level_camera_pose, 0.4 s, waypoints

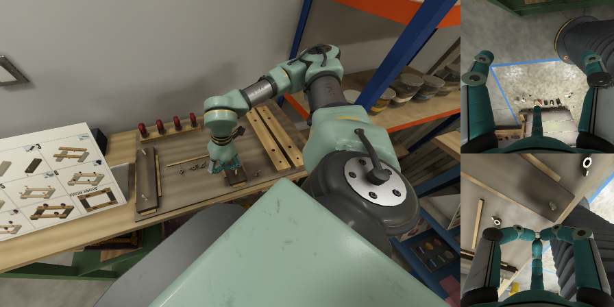R -24 502 328, 0 100 0, 31 0 -95, 10, tips 0 -12 132, 12 7 132, -11 6 132. L -509 316 -104, 0 100 0, 74 0 68, 142, tips 0 82 147, 71 -41 147, -71 -41 147. Base. Head -42 52. Camera 598, 0 79 61, 100 0 0
R494625332500600500531500405010t500500500i500500500m500500500 L373579224500600500574500568142t500500500i500500500m500500500 B500500500 E500500

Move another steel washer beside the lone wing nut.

R518634348500600500569500428000t500503498i495497497m505497497 E501500
